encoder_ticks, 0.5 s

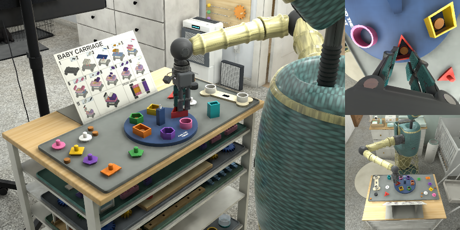R joints 114 75 62 118 94 82 -3, 611 -404 71, 0 0 -100, 69 -72 0, 31. Torso joints 545. Base. Camera -17 1060 871, 37 -80 -47, -91 -41 -2
3349,2904,2752,3391,3119,2982,2014,31,545,0,0,2048

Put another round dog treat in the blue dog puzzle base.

3375,2862,2791,3362,3173,3029,2016,31,543,0,0,2048
